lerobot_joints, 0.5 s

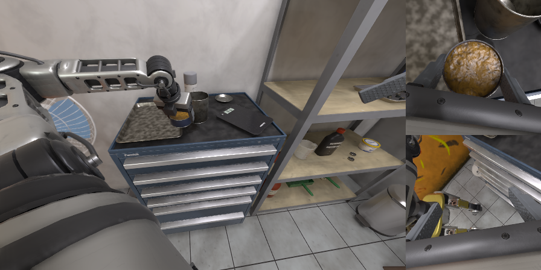R joints 94 34 -56 94 -50 89 -23, 370 -28 282, -27 70 -66, 96 21 -18, 110. L joints 6 98 -2 125 -106 76 65, 400 414 74, 41 21 -89, 45 -89 0, 82. Torso joints 430. Camera 106 55 354, 59 50 -63, 64 -77 0
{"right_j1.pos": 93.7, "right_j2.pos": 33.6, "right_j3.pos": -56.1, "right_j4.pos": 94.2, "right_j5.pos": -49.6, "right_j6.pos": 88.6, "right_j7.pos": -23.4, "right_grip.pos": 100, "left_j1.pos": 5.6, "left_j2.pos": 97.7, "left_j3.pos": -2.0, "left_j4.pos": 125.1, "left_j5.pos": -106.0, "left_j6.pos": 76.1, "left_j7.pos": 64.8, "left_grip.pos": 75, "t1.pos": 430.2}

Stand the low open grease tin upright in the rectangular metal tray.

{"right_j1.pos": 93.7, "right_j2.pos": 33.6, "right_j3.pos": -56.1, "right_j4.pos": 94.2, "right_j5.pos": -49.6, "right_j6.pos": 88.6, "right_j7.pos": -23.4, "right_grip.pos": 100, "left_j1.pos": 27.6, "left_j2.pos": 115.7, "left_j3.pos": -36.7, "left_j4.pos": 125.8, "left_j5.pos": -102.1, "left_j6.pos": 61.1, "left_j7.pos": 73.2, "left_grip.pos": 60, "t1.pos": 430.2}
